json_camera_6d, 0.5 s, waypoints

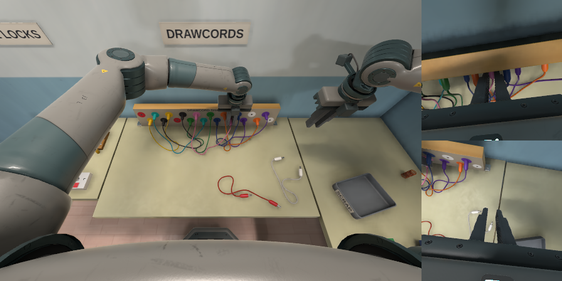R 357 -60 591, 0 37 93, 100 0 0, 20. L 93 -86 792, 0 41 91, 100 0 0, 12. Base. Head 0 56. Camera 664, 0 -56 -83
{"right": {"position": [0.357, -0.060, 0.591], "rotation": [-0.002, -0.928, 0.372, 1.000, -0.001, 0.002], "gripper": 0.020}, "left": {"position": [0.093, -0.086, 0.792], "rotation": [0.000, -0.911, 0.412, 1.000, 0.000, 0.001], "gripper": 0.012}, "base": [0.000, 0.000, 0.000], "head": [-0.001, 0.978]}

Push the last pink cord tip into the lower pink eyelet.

{"right": {"position": [0.358, -0.062, 0.594], "rotation": [-0.001, -0.927, 0.375, 1.000, 0.000, 0.002], "gripper": 0.020}, "left": {"position": [0.093, -0.085, 0.793], "rotation": [-0.001, -0.927, 0.376, 1.000, -0.002, -0.002], "gripper": 0.000}, "base": [0.001, 0.000, 0.000], "head": [0.000, 0.978]}
